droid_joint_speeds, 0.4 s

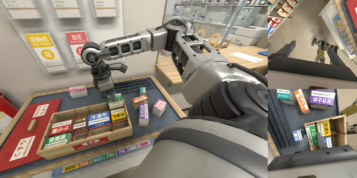R joints 104 49 -105 111 -83 94 0, 390 -229 145, -10 -18 -98, -87 49 0, 31. L joints -2 87 18 131 99 -105 52, 289 350 196, 0 0 -100, 17 -99 0, 110. Torso joints 385. Base. Head -46 41. Camera 99 -61 467, 53 -55 -65, -72 -69 0

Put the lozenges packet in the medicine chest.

[-0.19, -0.01, -0.09, -0.01, -0.19, -0.17, 0.02, 0.75, 0.00, -0.01, 0.00, 0.00, 0.00, -0.01, 0.00, 0.00, 0.000, 0.000, 0.000, 0.000, 0.00, 0.00]
